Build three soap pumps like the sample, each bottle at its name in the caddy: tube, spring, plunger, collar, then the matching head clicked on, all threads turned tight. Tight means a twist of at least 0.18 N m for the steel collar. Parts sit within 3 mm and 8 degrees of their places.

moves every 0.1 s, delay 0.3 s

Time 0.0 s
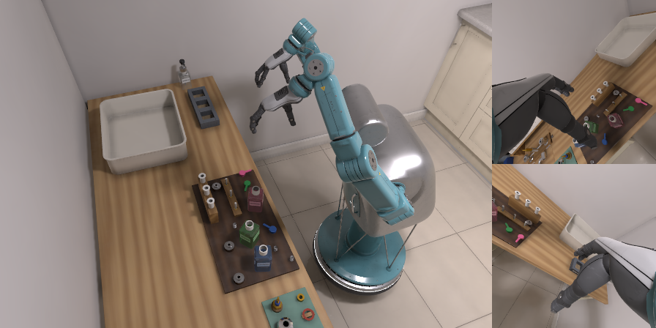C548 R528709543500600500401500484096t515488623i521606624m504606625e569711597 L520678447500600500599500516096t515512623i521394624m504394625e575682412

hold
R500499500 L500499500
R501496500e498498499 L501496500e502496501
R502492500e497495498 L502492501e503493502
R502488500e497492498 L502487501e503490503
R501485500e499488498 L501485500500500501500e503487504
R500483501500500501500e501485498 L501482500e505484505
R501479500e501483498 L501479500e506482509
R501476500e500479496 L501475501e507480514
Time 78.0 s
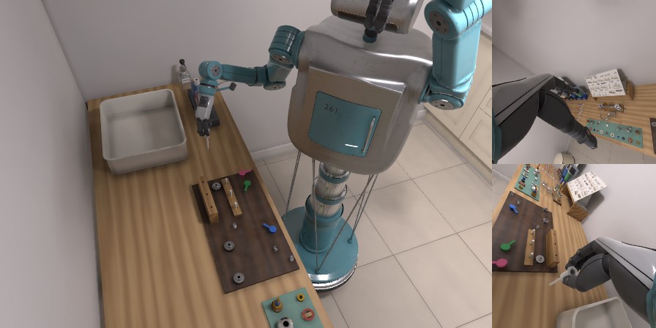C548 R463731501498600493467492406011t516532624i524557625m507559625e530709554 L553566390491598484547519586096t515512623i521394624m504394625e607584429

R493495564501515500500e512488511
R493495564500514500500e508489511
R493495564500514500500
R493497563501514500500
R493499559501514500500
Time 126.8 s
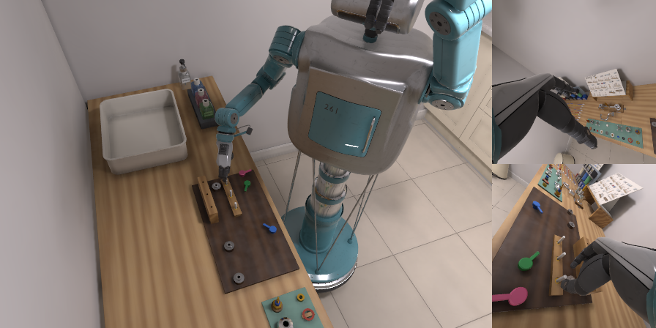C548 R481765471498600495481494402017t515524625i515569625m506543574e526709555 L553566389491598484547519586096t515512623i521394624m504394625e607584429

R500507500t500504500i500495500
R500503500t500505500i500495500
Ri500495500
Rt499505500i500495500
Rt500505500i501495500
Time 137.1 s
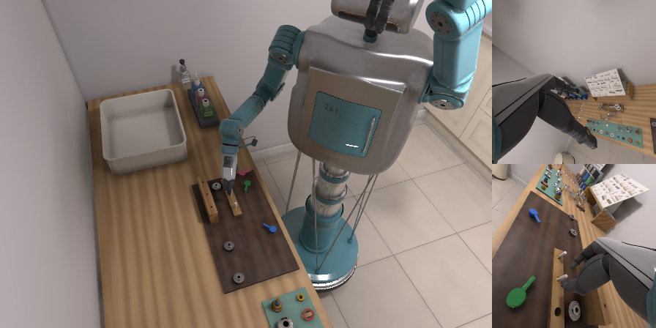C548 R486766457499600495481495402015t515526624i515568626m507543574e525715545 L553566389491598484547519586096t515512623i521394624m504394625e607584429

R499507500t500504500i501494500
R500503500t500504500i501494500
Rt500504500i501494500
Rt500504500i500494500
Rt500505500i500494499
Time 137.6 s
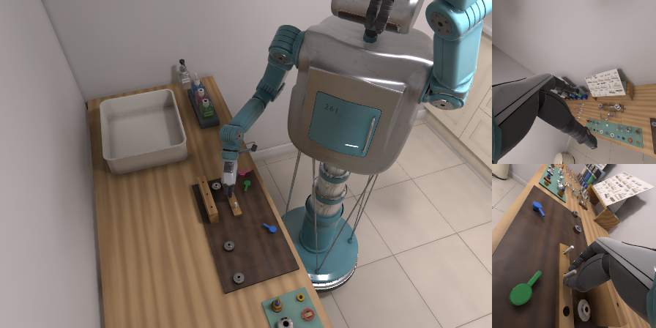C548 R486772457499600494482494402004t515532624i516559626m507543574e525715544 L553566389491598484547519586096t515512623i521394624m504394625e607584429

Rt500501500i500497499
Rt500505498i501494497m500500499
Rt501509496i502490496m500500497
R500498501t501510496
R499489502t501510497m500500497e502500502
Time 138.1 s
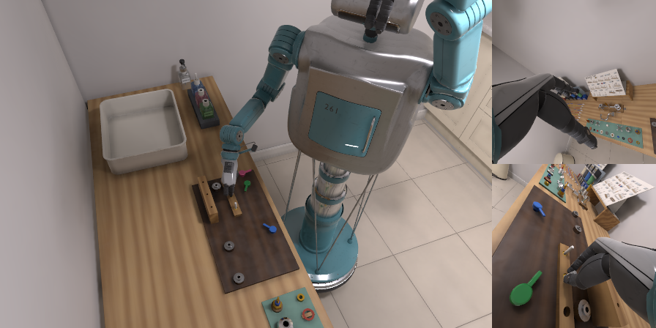C548 R486772457499600494482494402000t515535625i516554626m507543574e525715544 L553566389491598484547519586096t515512623i521394624m504394625e607584429

R498478507500501500500i501490497m500500497
R493473524500505499500m500500497
R488473542500510499500m500500497
R485476552500513500500i502489496m500500497
R484478557500514500500t502510497m500500497e522472534
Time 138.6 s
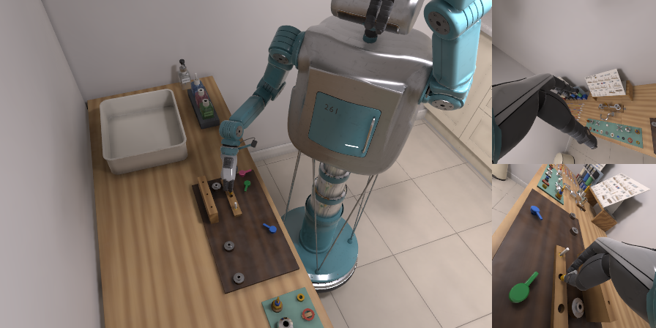C548 R485766459499600494480494402000t515536624i516554626m507543570e526715546 L553566389491598484547519586096t515512623i521394624m504394625e607584430

R484479558500514500500i502490496m500500497e523470532
R484480558501514500500e522468529
R483481559501514500500m500501498e521468525
R483482560500513500500e520468522
R483485560500513500500e519469518 Le499500502
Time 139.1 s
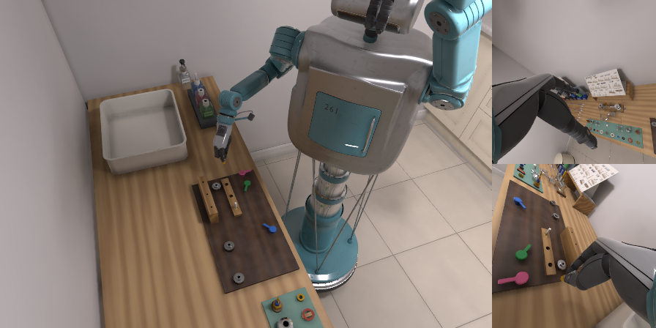C548 R478753488498600494458494410000t515536624i517553626m507543565e535701563 L553566389491598484547519586096t515512623i521394624m504394625e607584429

R482486560501514501500e518474512
R482487560501514501500e522493500 Le501500497
R482489561500514500500e523514487
R483492561500514500500e515517486
R483494561501514500500e505514490
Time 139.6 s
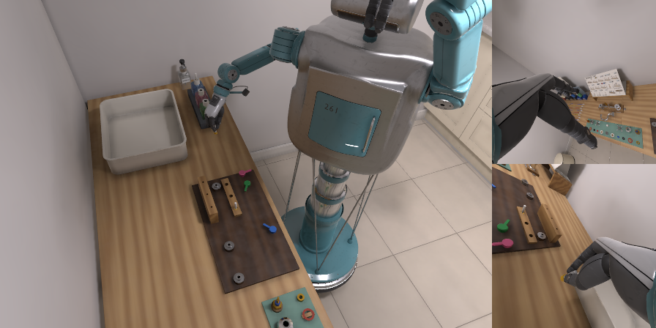C548 R468744524496600496434494425000t515536624i517553625m507544564e548685573 L553566389491598483547519586096t515512623i521394624m504394625e607584429

R483496561501514500500e497507496 Le500500501
R482497561500514500500e491507498
R482498562500514500500e486506499 Le501500497
R482500561501514500500e482502503
R482501559501513500500 Le501500498
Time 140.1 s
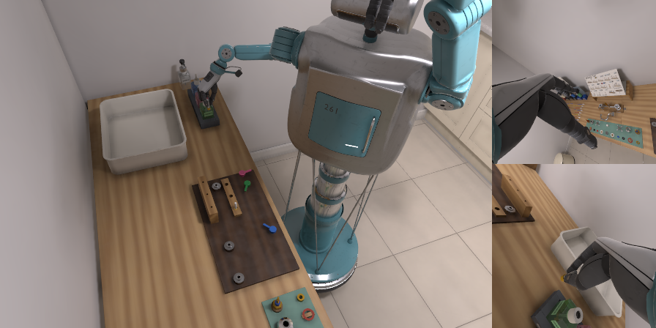C548 R460740554496600496419494442000t515536624i517553625m507544564e551691569 L553566389491598484547519586096t515512623i521394624m504394625e607584430

R483502556501512500500
R487505545501510500500e479504500
R491509532501508500500e483509496 Le500500500
R495508516501505500500e490506497
hold
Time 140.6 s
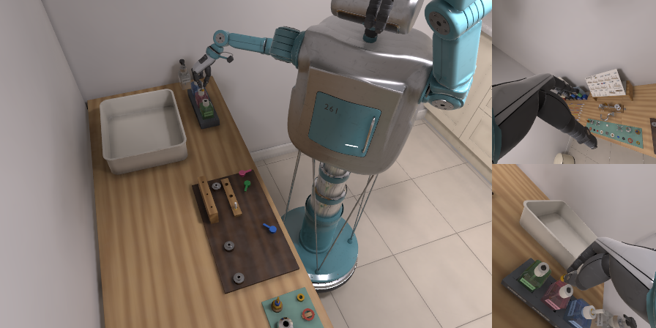C548 R451741587495600496407494464000t515536624i517553625m507544564e539691571 L553566389491598484547519586096t515512623i521394624m504394625e606584430

hold
hold
hold
hold
hold
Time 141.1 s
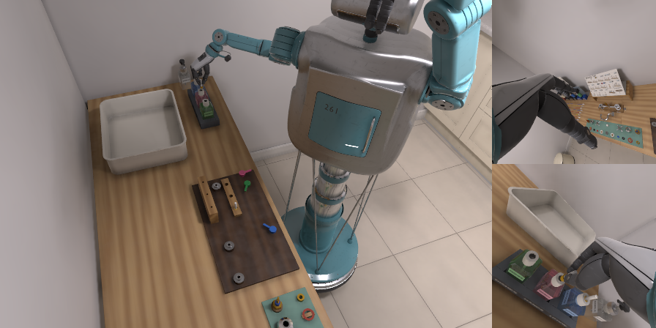C548 R450743591495600497405494468000t515536624i517553625m507544564e537693570 L553566389491598484547519586096t515512623i521394624m504394625e606584430

R499502500
R498504499501500501500t503511497m500501499
R497505498
R497505498501500501500
R498505499501500501500
R500505500
R501506500t502508497i501492497
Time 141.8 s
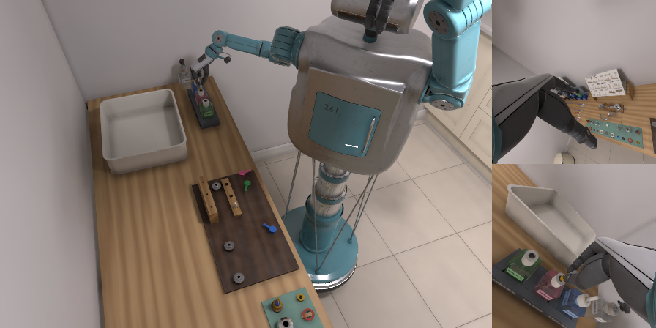C548 R449744591494600498405493468000t516536624i517553626m507545563e537694569 L553566389491598484547519586096t515512623i521394624m504394625e606584430

R500506500t501505498i500495498
R500506500t501504499i500496499m500499502
R500505500m500499503
hold
hold
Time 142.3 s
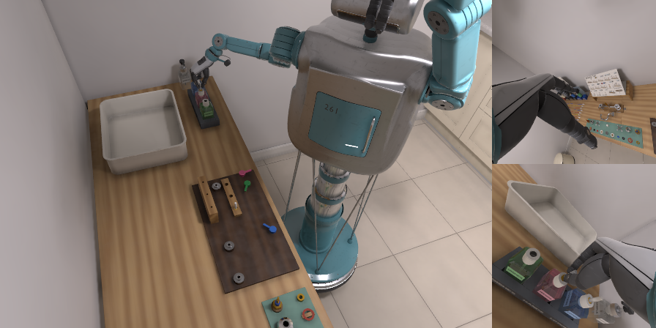C548 R449747591493600499405493468000t516536624i517554626m507545563e536695569 L553566389491598484547519586096t515512623i521394624m504394625e606584430

Ri501494498
Rt501505498
hold
Rt501506498
hold
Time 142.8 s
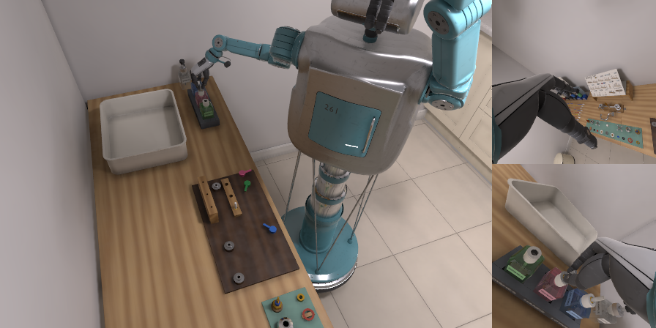C548 R449748591493600499406493468000t516536624i516554626m507544566e536696568 L553566389491598484547519586096t515512623i521394624m504394625e606584430

Ri501494498
Rt501505499i501495499
R500500500500499500500t500502500i500499500
Rt500499500i500501500
Rt500498500
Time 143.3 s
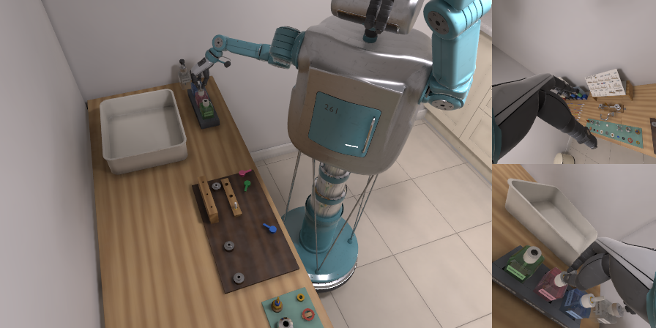C548 R449748591493600499406493468000t516536624i516554626m507544566e536696568 L553566389491598484547519586096t515512623i521394624m504394625e606584430

R500500500500501500500t500498500i500502500
Rt500497500i499502500
Rt500495500i499507500m500500501
Rt500489500i499513499m500498504
R500498500i499513499m500499504
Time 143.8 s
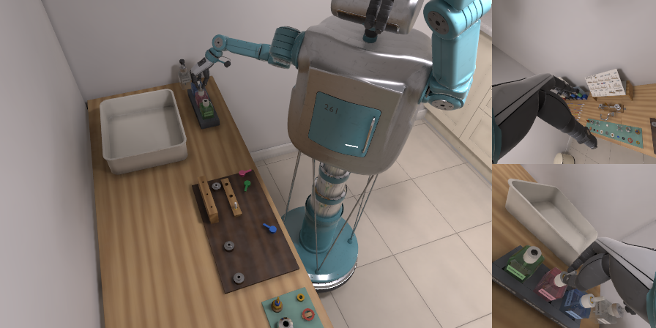C548 R449748591493600499406493468002t516533624i516556626m507545566e536696568 L553566389491598484547519586096t515512623i521394624m504394625e606584430

R500486500t500495500m500500502
R501473498500499500500m500500502
R504469487500497500500m500500502
R508473473500495500500t499500500
R513486458500491500500m500500502
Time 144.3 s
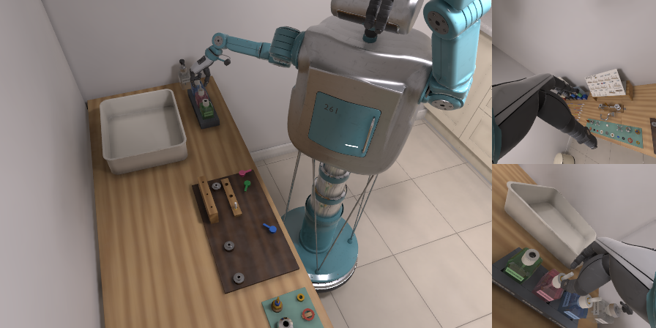C548 R449744591493600499406493468018t516523624i515569625m507544569e537695569 L553566389491598484547519586096t515512623i521394624m504394625e606584430

R516501447500488500500m500500502
R517509442499486499500m500500502
R517511442499486499500m499500502
R517511442499486499500
R517511442499486500500
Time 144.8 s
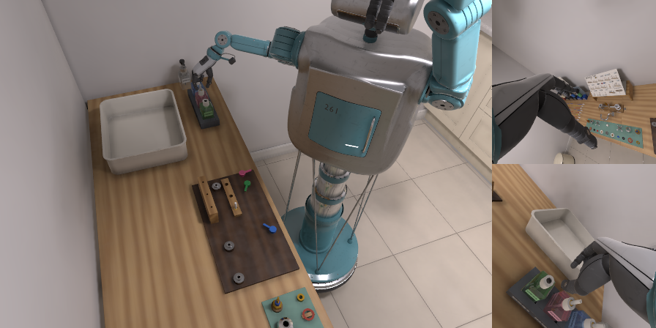C548 R454737571493600499411493454018t515523624i515570625m507543572e546693569 L553566389491598484547519586096t515512623i521394624m504394625e606584430

R517511442499485500500
R517511443499485500500e506512487
R518511443500486499500e503513486
R517511442500486499500
R517511442499486499500
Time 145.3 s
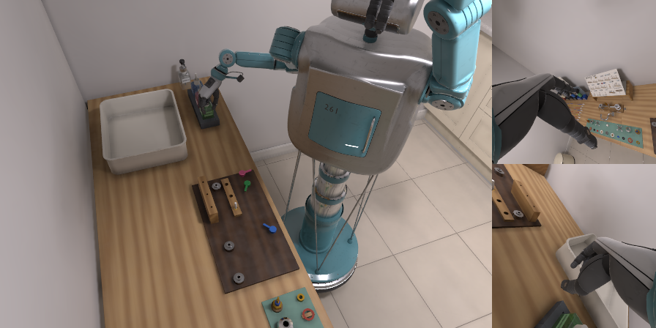C548 R463742539494600497426493433018t515523624i515570625m506543574e552699563 L553566389491598484547519586096t515512623i521394624m504394625e606584430

R517511443499486500500
R517510443500486500500e487503501
R517510442500486500500e474493515
R517510443500486499500e463492518
R517511443499486499500e464503503
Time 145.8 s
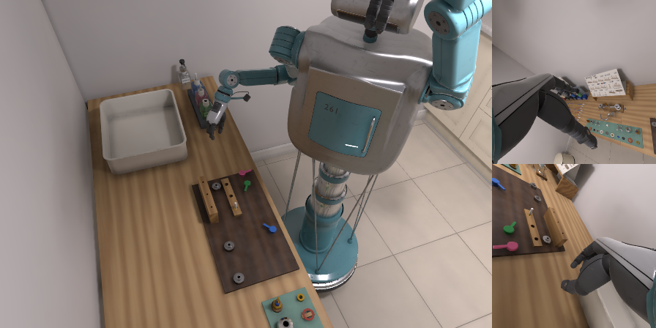C548 R472748508496600495446494416018t515523624i515570625m506543574e552706555 L553566389491598484547519586096t515512623i521394624m504394625e607584429

R517511443499486499500
R517511442500486500500
R517511442500486500500
R517511443499486500500
R516512446499487499500e480521461
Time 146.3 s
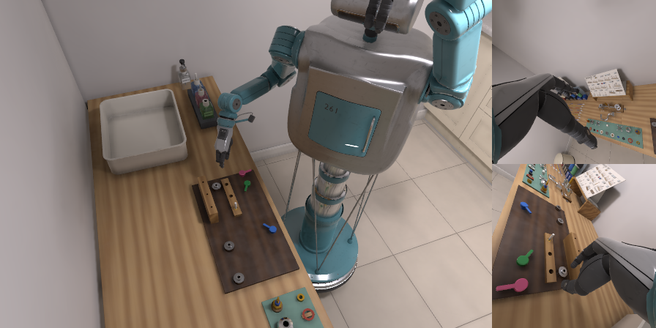C548 R482755474498600495472495404018t515523624i515570625m506543574e534710554 L553566389491598484547519586096t515512623i521394624m504394625e607584429

R515512449500487499500e483518461 Le499500502
R512513459500489500500
R508512472500492500500
R504508486
hold
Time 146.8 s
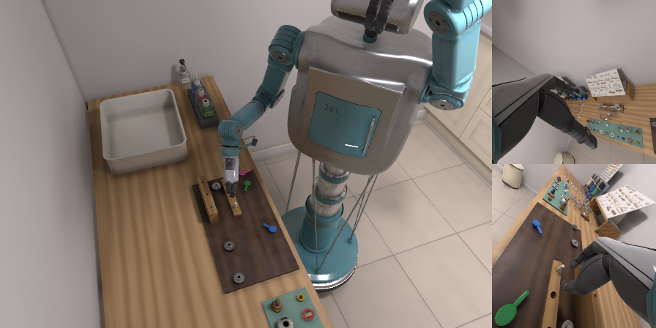C548 R489760448500600495494495400018t515523624i515570625m506543574e525719538 L553566389491598484547519586096t515512623i521394624m504394625e607584430

hold
hold
hold
hold
hold
R501509500t500505500i500496500
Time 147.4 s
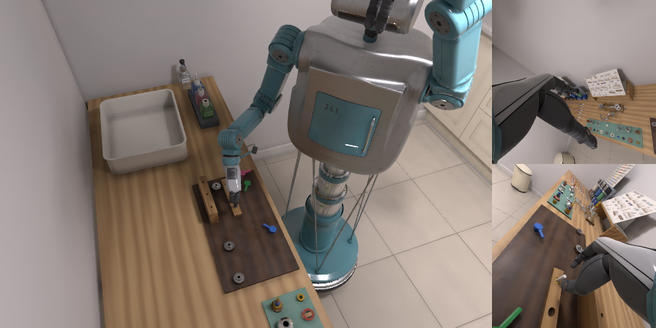C548 R491763443500600495499495400018t515523624i515570625m506543574e522720532 L553566389491598484547519586096t515512623i521394624m504394625e607584429

R501517500
R501519500t500505500i500496500
R500516500t500504500i500495500
R500512500t500504500
R500507500t500504500i500495500
Rt500504500i500495500
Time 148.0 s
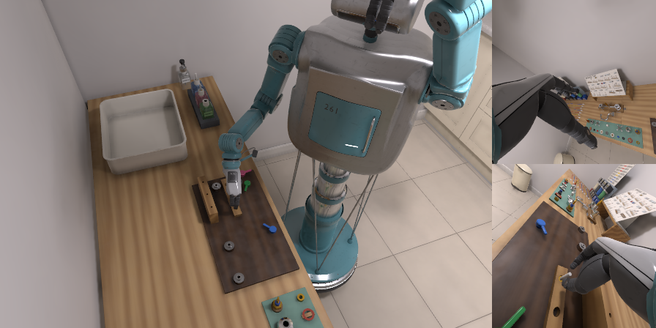C548 R491769443500600495499495400012t515528624i515567625m506543574e523721532 L553566389491598484547519586096t515512623i521394624m504394625e607584429

Rt500504500i500495500
Rt500504500i501495500
Rt500504500i501495500
Rt500504500i501495500
Rt500504500i500495500
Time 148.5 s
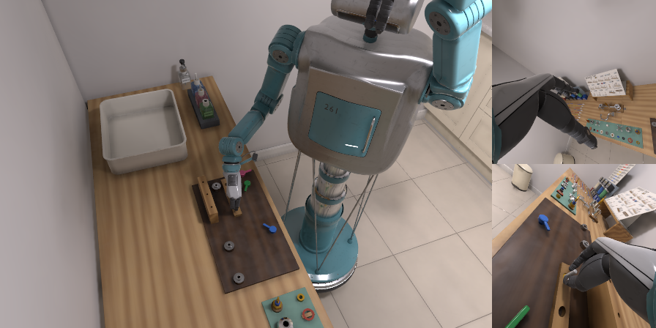C548 R491772443500600495499495400003t515533624i515560626m506543574e523721531 L553566389491598484547519586096t515512623i521394624m504394625e607584429

Rt500502499i500497499
R500499500t501506498i501494497m501500498
R499490502t501507497i502493497m501500497
R498480507t500509497i501492497
R494477523499502500500m500500497
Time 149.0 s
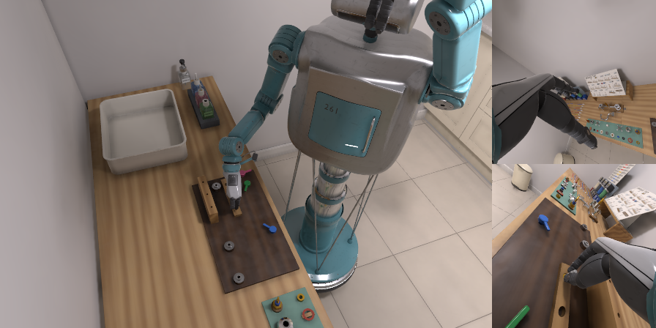C548 R491772443500600495499495400000t515537625i516556626m506543574e523721532 L553566389491598484547519586096t515512623i521394624m504394625e607584429

R489480541500505500500t501508498m500500497e507487534
R486484552500506500500i501491497m500500497
R484487556500507500500t502510497i502490497m500500497
R483488557500507500500m500500497
R483489558500507500500m500500497e513472538
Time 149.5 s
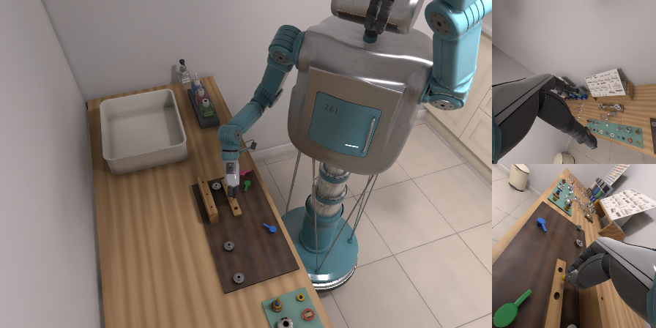C548 R488763452500600494495494400000t515538624i516555625m507543570e524717540 L553566389491598484547519586096t515512623i521394624m504394625e607584429

R484489558500507500500m500500497e515471534
R484489558501507500500e515470530
R484489558501507500500e515470526
R483490558500507500500m500501498e520479517
R483490558500507500500e526495503
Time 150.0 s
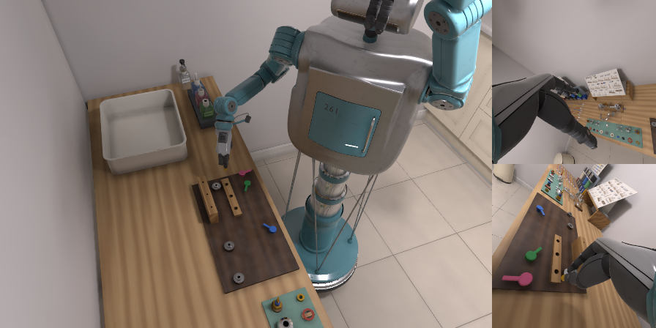C548 R480757483499600494482494402000t515538624i517555626m507543565e530703562 L553566389491598484547519586096t515512623i521394624m504394625e607584430

R484490558501507500500e522499499
R485490557501507500500
R484490558500507500500
R483489558500507500500
R483489558501507500500t501507498i500493498m500501500e498490507
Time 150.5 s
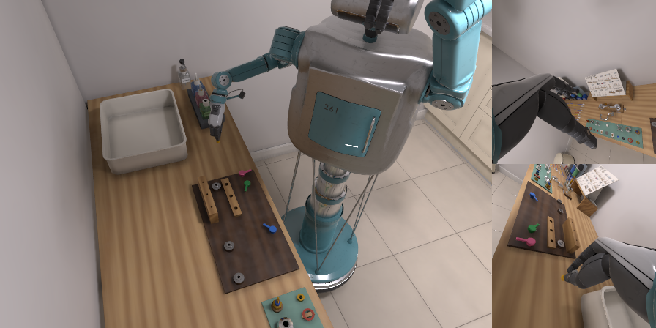C548 R472751514498600494470494405000t515538624i517555626m507544563e541694569 L553566389491598484547519586096t515512623i521394624m504394625e607584429

R483489558501507500500t501504499i500496499m500500501e495501500
R483490557501507500500t501506498i500495498m500500502e491511494
R484491555500507500500t502507498i501493497e485514492
R486494552500506500500t501508497i501492497e482505498
R488499542501505500500t501509497i501491497m500500499e483497503
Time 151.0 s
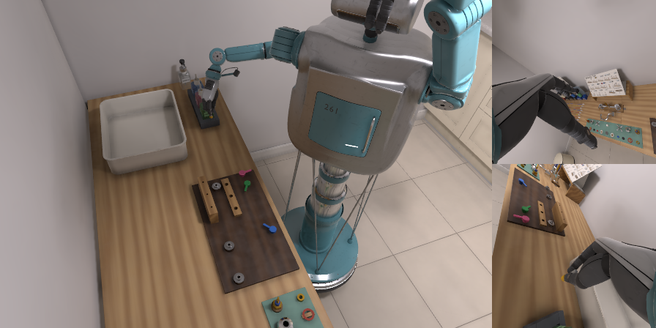C548 R462744549497600494457494410000t515538624i516555626m507545563e540691571 L553566389491598484547519586096t515512623i521394624m504394625e607584429

R491503530501504500500t501510497
R496504516i502490496
R499502505501501500500t501507498i501493497
Rt501504499i501496499
Rm500500502
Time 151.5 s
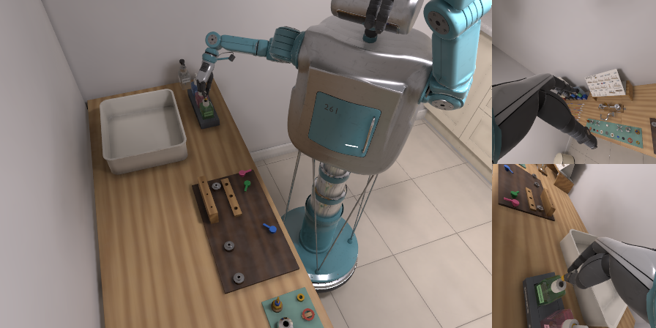C548 R457742570497600494449493414000t515538624i516555626m507545564e533691571 L553566389491598484547519586096t515512623i521394624m504394625e606584430

R500500500
Rm500500503
hold
hold
R499504500498500500500
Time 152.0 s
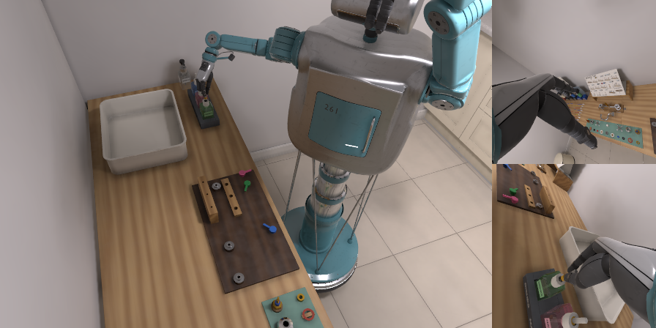C548 R457743572496600495448494415000t516538624i517556626m507545565e533691571 L553566389491598484547519586096t515512623i521394624m504394625e606584430

R499507500496500500500
R499507500
R499506500
R500506500
R500506500
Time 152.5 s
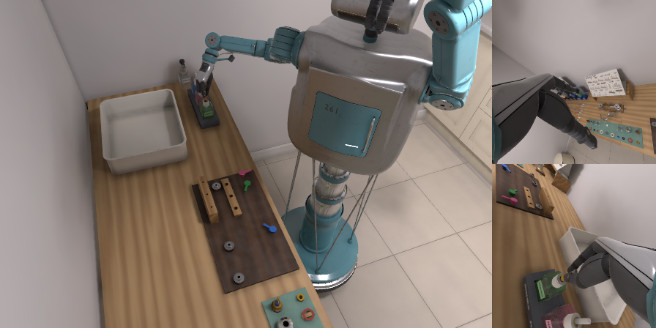C548 R456745572496600492448491415000t516538624i517555626m507545567e532692571 L553566389491598484547519586096t515512623i521394624m504394625e606584430

R500506500
R500505500
R500503500
hold
hold
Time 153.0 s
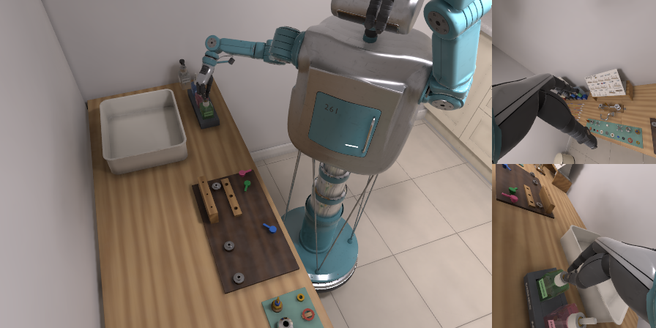C548 R456748572496600492448491415000t516538624i517555626m507545567e531693570 L553566389491598484547519586096t515512623i521394624m504394625e606584430

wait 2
R500500500499499500500t500502499i500497499
Rt499500500i500499500
Rt500499500i500501500
R500500500500501500500t500499500i500502500
Rt501498500i500503500
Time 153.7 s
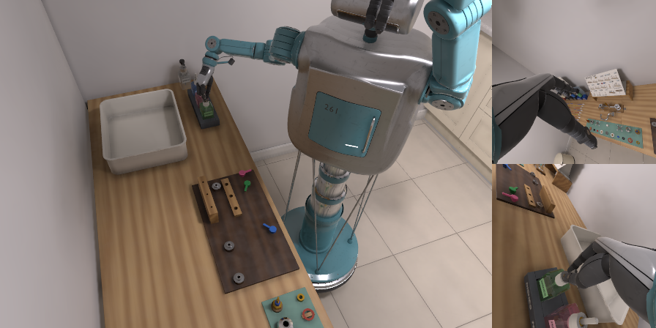C548 R456748572497600491448491415000t516537624i516556626m507545567e531693570 L553566389491598484547519586096t515512623i521394624m504394625e606584430

Rt501497500i500503500
Rt500492500i499508500m500500502
R500498500t499489500i499512500m500498504
R500488500m500499504
R500476500m500499504
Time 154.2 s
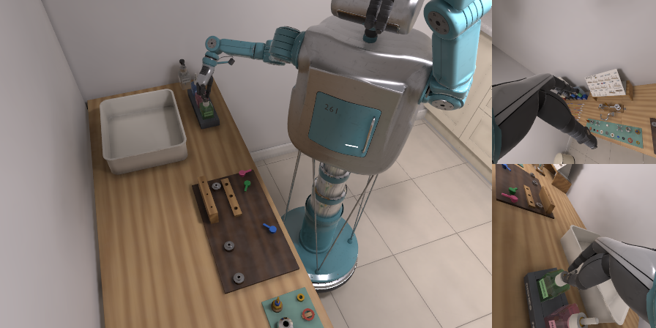C548 R456748572496599491448490415002t516535624i516558626m507545567e531694570 L553566389491598484547519586096t515512623i521394624m504394625e606584430

R500469500
R500468500m499500502e504493504
R500480500500500500500i500500499m499500502
R500493500
hold
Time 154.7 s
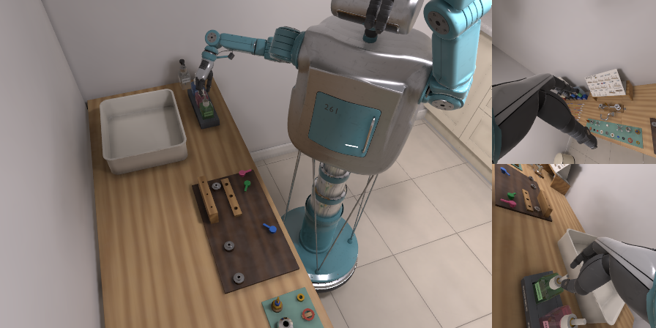C548 R456740572496600491448490415017t515524624i515570626m507543572e532691572 L553566389491598484547519586096t515512623i521394624m504394625e606584430

hold
hold
Rt500496501i500505502m500500505
Rt500485502i502516503m499504522
Rt500473501i505527501m499527543
Rt500470498i505526498m499552545
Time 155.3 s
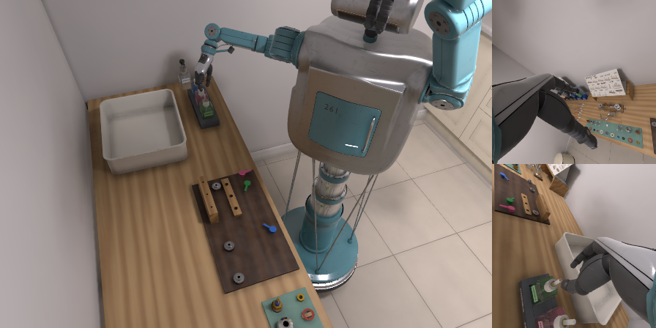C548 R456734572496600491448490415018t515524624i516570625m506543574e532690573 L553566389491598484547519586096t515512623i521394624m504394625e607584429

Rt501478496i504519496m501553528
Ri504510497m501540508
Rm501519500
hold
hold
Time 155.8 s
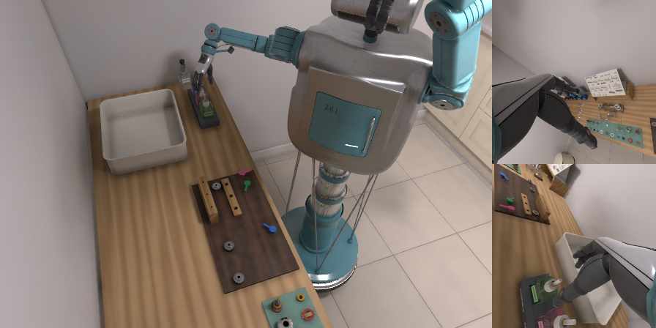C548 R456734572496600491448490415091t515491624i521601626m505593626e532690572 L553566389491598484547519586096t515512623i521394624m504394625e607584429

hold
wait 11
R501500498t500502501i501500500
R505498489500498500500t499512502i501494501m501494500
R511497477501496500500t500518502i500489501m501489500
R518503464501494500500t500515501i500491500m500489500
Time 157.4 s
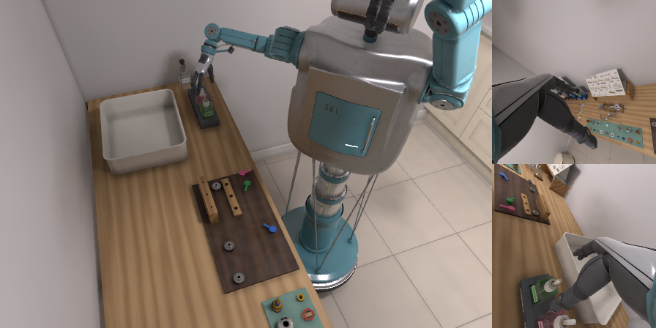C548 R456734571496600491448490415096t516488623i523603625m506606626e533690572 L553566389491598484547519586096t515512623i521394624m504394625e607584429

R522510455501491500500t500510500m500489500
R523515449501489500500t500509500i500495499m500488500
R522518448501489499500t500505500i500492499m500488500
R520518447501489499500t500505500i500491500m500495500
R519518446501489499500i500497500m500495500
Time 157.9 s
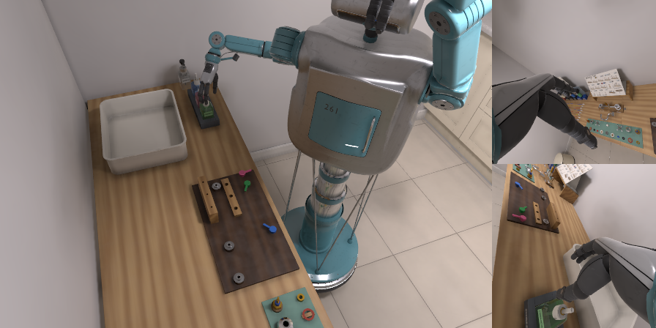C548 R464737555497600493458492410070t515507625i524592626m506592626e540693570 L553566389491598484547519586096t515512623i521394624m504394625e607584429

R516518445501489500500t500498500m500499500
R513518445500489500500t500502499i500499499m500496499
R510518444501489500500t500500499i500499500m500499500e492518483
R506518444501489500500t500502500m500498500e484514489
R502518443501489500500i500498500m500501500e471503501 Le500500500
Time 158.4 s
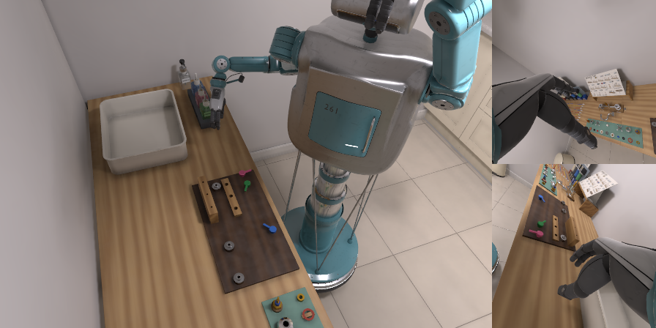C548 R474746525499600495477495403057t515511625i524584626m506582626e546700563 L553566389491598484547519586096t515512623i521394624m504394625e607584429

R500518443501489500500e463503499
R497518444501489500500m500501500
R495518444501490500500
R494518446501490500500t500499500
R494518450501490501500
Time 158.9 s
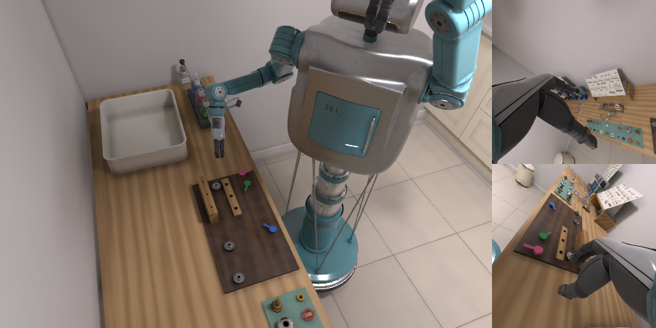C548 R475756495500600498497498400053t515513625i524581625m506581625e534706559 L553566390491598483547519586096t515512623i521394624m504394625e607584429

R495518461501492501500
R497516474500494500500
R499509487
hold
hold
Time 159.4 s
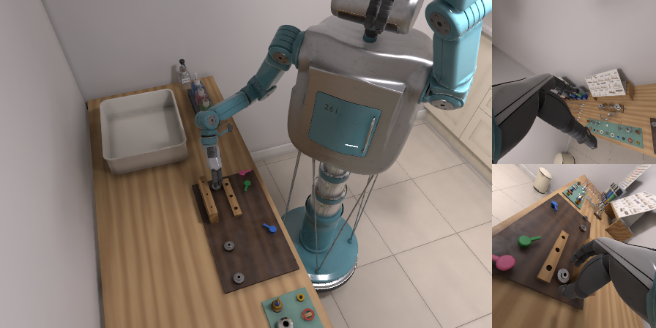C548 R472766470500600501514501401054t515513625i524581625m506582625e516714544 L553566389491598484547519586096t515512623i521394624m504394625e607584429

R500500501
hold
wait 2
R500509501t500505500i500495500m500495500e503503496
R500517501
R500519500i500495500m500495500
